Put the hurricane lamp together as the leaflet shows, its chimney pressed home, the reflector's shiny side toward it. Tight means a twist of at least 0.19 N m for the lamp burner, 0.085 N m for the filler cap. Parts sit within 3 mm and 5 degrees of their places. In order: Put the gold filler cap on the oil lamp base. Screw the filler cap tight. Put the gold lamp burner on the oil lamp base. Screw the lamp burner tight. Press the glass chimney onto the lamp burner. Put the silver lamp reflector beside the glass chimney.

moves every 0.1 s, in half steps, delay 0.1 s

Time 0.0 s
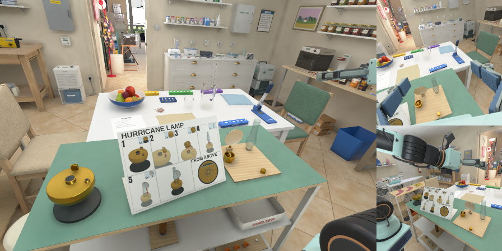C531 R618534392495535593599487510138e587485250

hold
R497500501
R489504503499496497500
R475512509495488493500
R459522517492482489500e507494522
R443530522490476485500e513494527
R428538520488468480500e512492533
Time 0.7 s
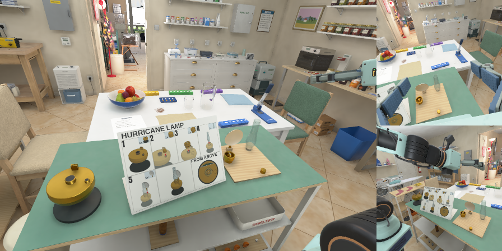C531 R613537394490539592597483518138e587484252

R412546516484460475500e507488542
R400556512480454469500e506488548
R395568505478448461500e498486558
R397576497477440449500e487484563
R421574491481436438500e475486564
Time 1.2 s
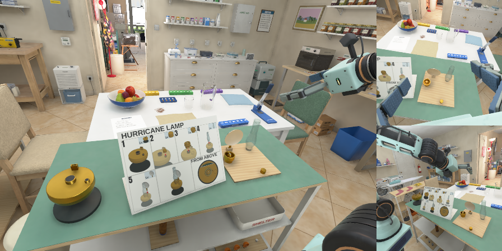C531 R589550398470558576575465556138e589481264

R450568491485434426500e462486562
R482558499491430416500e452488560
R507544517497426408500e446492559
R529524536504434416500e450496550
R537506545510448435500e466498538
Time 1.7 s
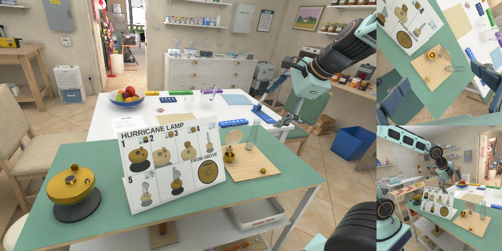C531 R578567398483585551491447585138e578478281

R536496547513460450500e478500529
R533496545514464457500
R531498544512464461500
R527500542508466464500
R525502538507468465500
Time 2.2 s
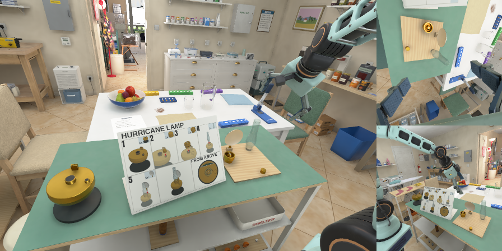C531 R587568410503582557434458563138e572478290

R522502535506470467500e504504522
R521500532504474471500
R524500531504474471500
R515504526505478478500
R507502520504482484500
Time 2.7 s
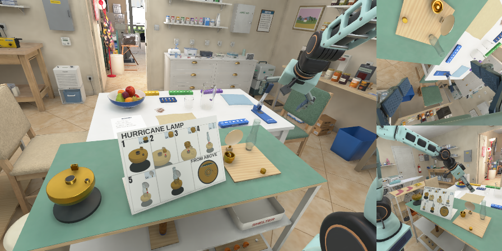C531 R593568420510577563410480538138e572479297

R509500514502486488500
R508500511503492490500
R503500506501496494500e508500502
hold
R503500499500500500500
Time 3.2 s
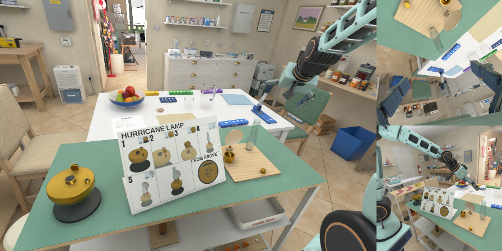C531 R594569423511574566405488529138e573479299

hold
R500500500
hold
B503504494
B510511482
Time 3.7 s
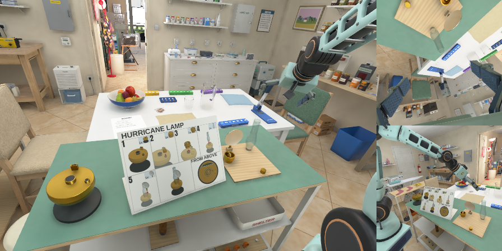C531 R595569423511574566405489529138e573479299

B518518468
B525524457
B529528450
B530530447
B530530448
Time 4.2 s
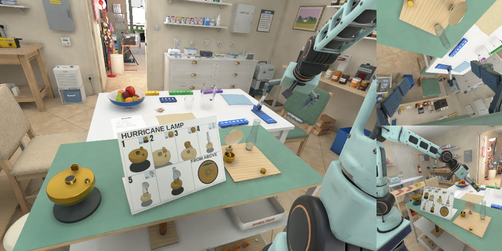C531 R600569423521574564410488543138e562479302

B527526454
B521521462
B514514474
B506506488
hold
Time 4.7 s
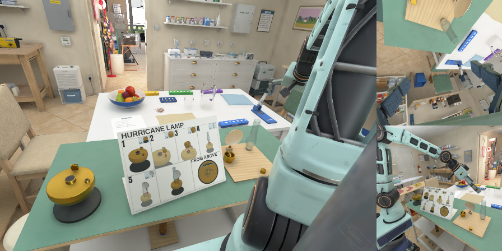C531 R604568421530574560417489555138e549479308

hold
hold
hold
hold
hold
R498510498493490492460
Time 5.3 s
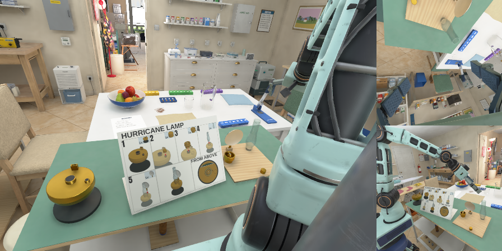C531 R605569421530574560417488555138e549479308

R495524493485476485460
R494542489474460476460
R495556487466444468460
R494562489462434466460
R498566491460432465460
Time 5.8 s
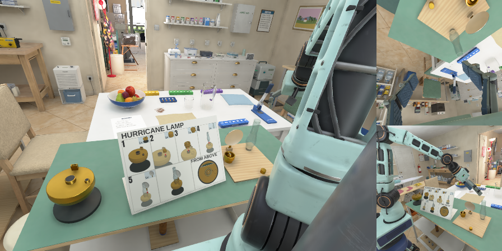C531 R603578419526581553404516523094e553480313

R499566494462430468464
R497566495463428472500
R497564495465426474500
R498564498466424477500
R499566496468424479500
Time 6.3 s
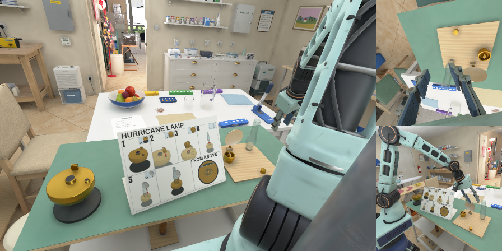C531 R603596417519590539421537451050e562486324

R499566496467422481500
R497566495471422484500
R497566495472420488500
R499566496473420490500
R499564496473418492500
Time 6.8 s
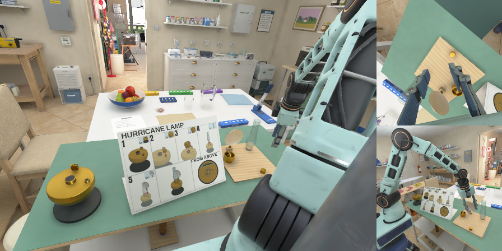C531 R602614416510597522483524404050e576495334

R497564495477418495500
R499564496478418497500
R499564496480418500500
R498562498481422502500
R498548498487440503500
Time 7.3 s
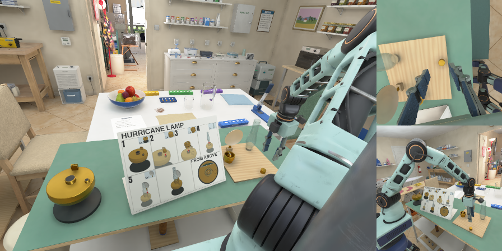C531 R602632415502600505556503417050e590511343

R498530498491460504500
R498514498496480501500
hold
hold
hold
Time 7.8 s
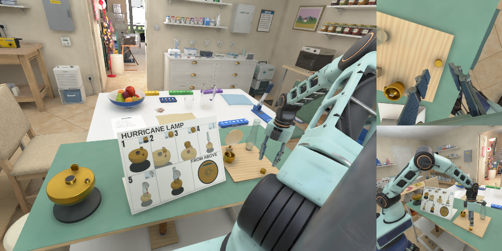C531 R601638415500600500576500435050e593515345

R500516502
R499536504502500500500
R499558504
R500566502
R500558500
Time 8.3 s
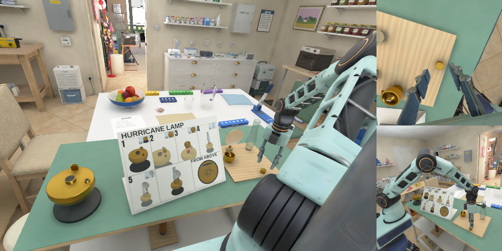C531 R601644415500600500576500434050e594519347

R500538500
R500520500
hold
hold
hold
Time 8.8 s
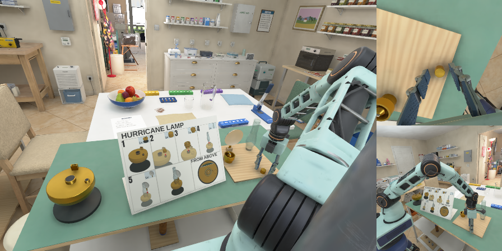C531 R601654415500600501575500434050e595524351

R500500500500500500460
R500500500500500500460
R500500500500500500460
R500500500500500500462
hold
hold
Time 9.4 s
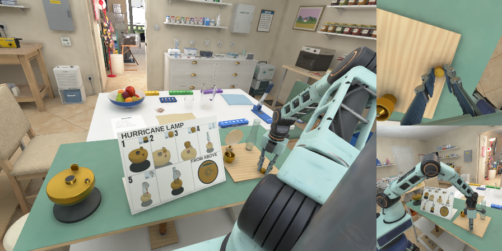C531 R601654415500600501575500434024e595524351

hold
hold
R500482498
R495462497
R477444485500492500500e494458470
R455436472500484500500e487446463
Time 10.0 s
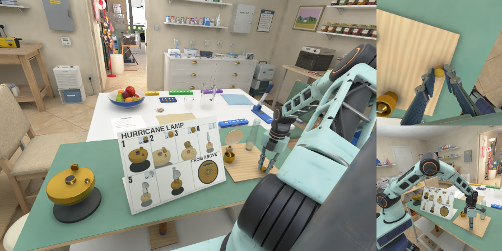C531 R601650415500600501575500434024e594521349

R438434463500478500500e474436460
R425438456500474502500e467436461
R422442453498474502500
R424442454498474502500
R422442453498472502500
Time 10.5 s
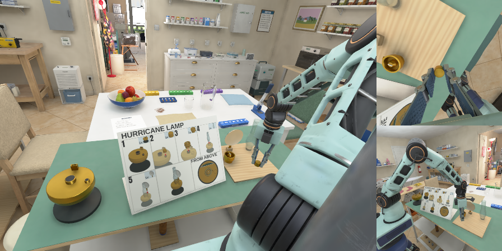C531 R584633405501600502587500451024e587504338

R420440453498472502500
R420442453500474502500
R420446455500472502500
R415450456500472502500
R410454459500472502500
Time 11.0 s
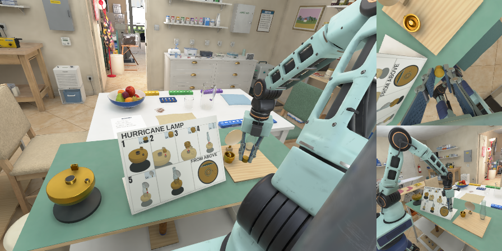C531 R563618392500600502597500475024e574490325

R408460460499472504500
R404464460501470504500
R401470463501472504500
R399476465501472504500e479490473
R398482469503472507500e511500486
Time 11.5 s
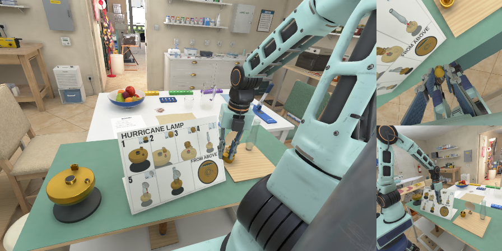C531 R538607380499600503600501501024e560482313

R400486471503472507500e528506502
R394490472505472507500e535512519
R391496473505472507500
R393498474505472507500
R393500476505474507500
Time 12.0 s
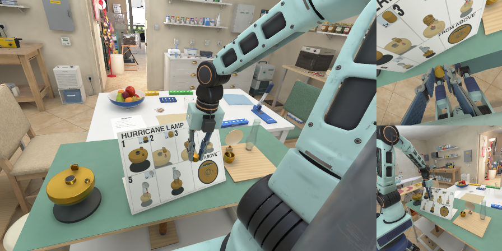C531 R508604371493600506595505530024e561483316

R395500476507474508500
R395500474507474508500
R393500474507472508500
R393500474507472506500
R395500474507474506500
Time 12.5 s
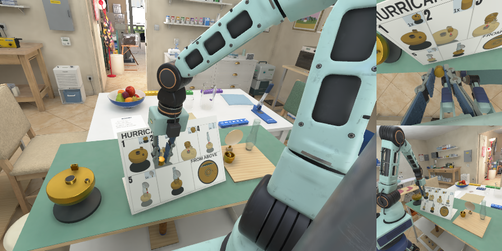C531 R482604364487599509586507551024e553483322

R395500474509474506500
R393500474509474504500
R395500474507474504500
R395504476508472502500
R395510482506472499500
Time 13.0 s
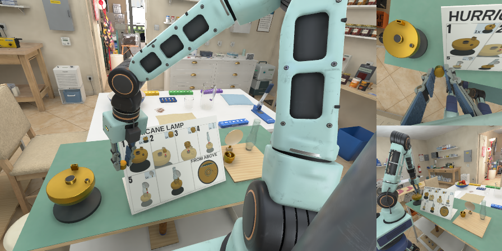C531 R451604356481597512568504573024e535489336

R398520497500472490500
R406530511495474483500
R422538523492476480500
R437538526490478478500
R459530522492484482500
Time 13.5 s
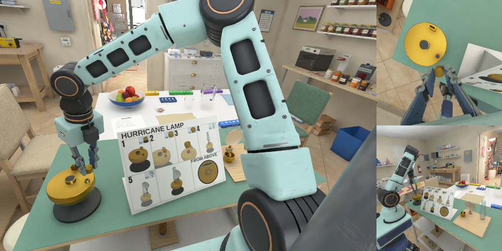C531 R426611358493600505549499587024e510509354

R474522515494490489500
R489508506497496495500
hold
hold
hold
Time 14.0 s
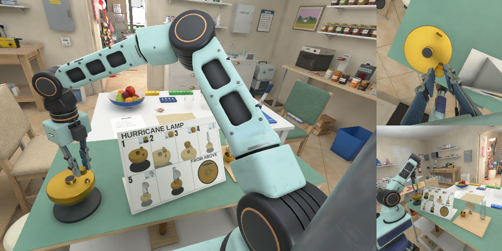C531 R421615360501600501543499590024e504516356

R500500502
R502508502
R505524503
R505538503
R504542503500500502500
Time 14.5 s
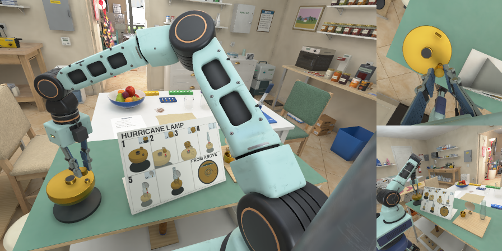C531 R422619361501600501543499590024e504517357

R500536500
R500524500
R500510500
R500506500
hold
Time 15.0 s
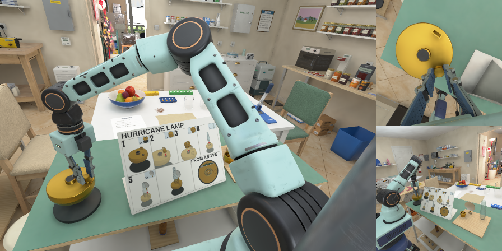C531 R422625361500600501543500590024e503519358

hold
R500504500500522500500
R500502500500548500500
R500498500500576500500
R500498500500596500500
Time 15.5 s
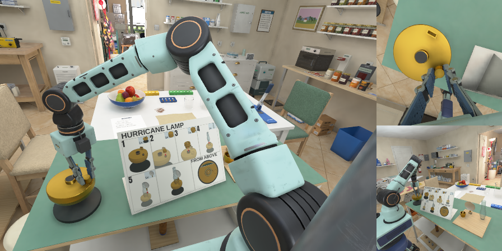C531 R422625361500600500558500582024e502518357

R500498500500604500500
R500496500502606502500
R500496500502608502500
R500496500500606502500
R498496500500606502500
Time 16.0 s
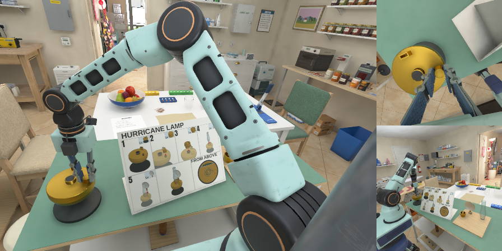C531 R423626361500600500600501491024e498512349

R498496498500606500500
R498496498500606500500
R498496498502608502500
R498496500502608502500
R496496499500606502500
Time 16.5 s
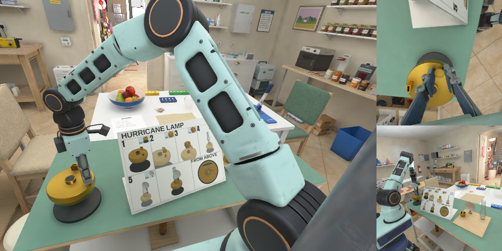C531 R423626361499600500555501416024e495508342

R496496499500608502500
R496496499502606502500
R496496499502606502500
R496496499502606502500
R496496501502606502500
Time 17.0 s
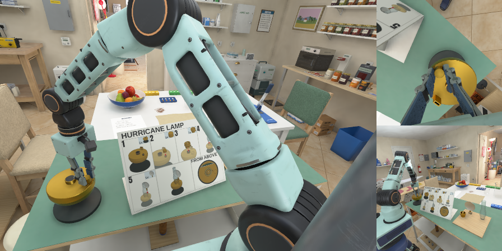C531 R423626361500600501459501409024e490506334

R496496501500606502500
R496496501502606502500
R496496501502606502500
R496496501502608502500
R496496501502608502500
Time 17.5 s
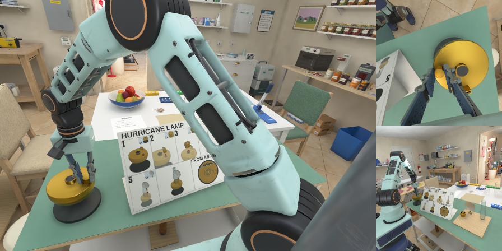C531 R423626361500600501401500484024e486505326

R498496502502606502500
R498496502502606502500
R498496502502606502500
R498496502502606502500
R498496502502606502500
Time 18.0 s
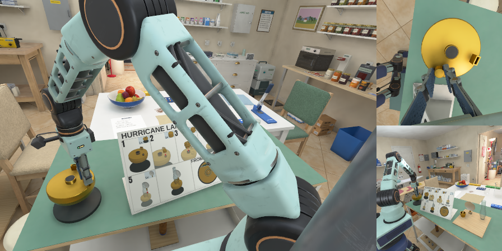C531 R422626361500600501434500575024e481506319

R498496502502606502500
R500496502502608500500
R500496500502602500500
R500494500502584500500
R498494500500560500500
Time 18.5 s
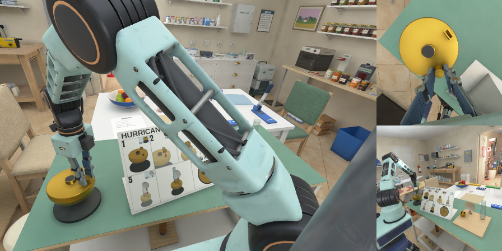C531 R422626361500600501533499594024e476508310

R498494500500534500500
hold
hold
R498494500500500500513
hold
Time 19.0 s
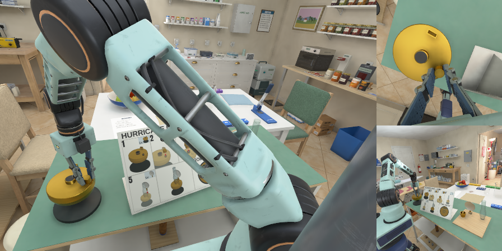C531 R422626361500600500553500585024e475509309

hold
R504502499500498500500
R502504500500494500500
R502502500500478500500
R502500500500454500500
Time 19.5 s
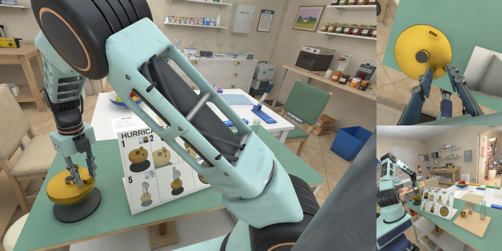C531 R422625361500600500550500587037e475508309

R502500500500426500500
R500500500500406498500
R500500500500396498500
R498500500500394500500
R500500498500394500500
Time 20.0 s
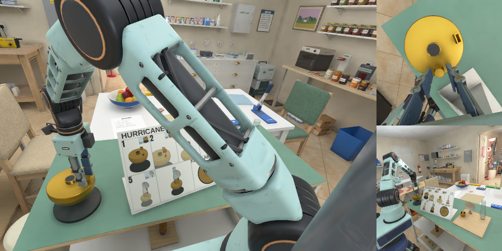C531 R422625361500600501483499599037e478507314

R500500498500394498500
R500500500500394498500e521494535
R500500500500394500500
R502500500498392500500
R502500498498392498500
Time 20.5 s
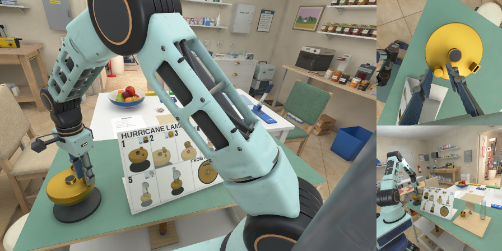C531 R422625361499600502408499540037e484505322

R500500500500394498500
R500500500500394500500
R500500500500394500500
R502502500500394498500
R502502500500394498500
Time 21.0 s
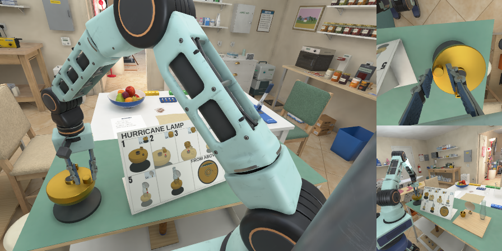C531 R422625361499600501417500444037e488505330

R500500500500394498500
R500500500500394498500
R500500500498394500500
R500500500498394500500
R502500502500394498500
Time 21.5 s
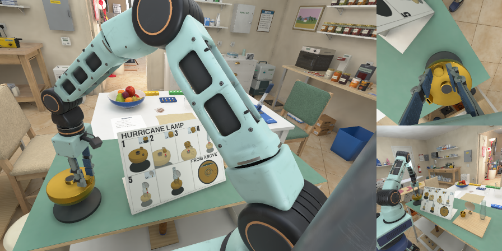C531 R422626361499600501503501400037e493507338

R500500500500394498500
R500500500500394500500
R500500502500394500500
R500500502500394498500
R500502500500392498500
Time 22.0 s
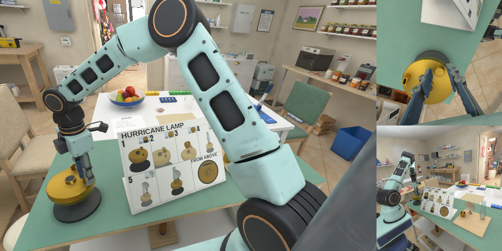C531 R422625361499600501590501456037e497511347

R500502500500392500500
R500500500500394500500
R500500500500394498500
R498500500500394498500
R498500500500398498500
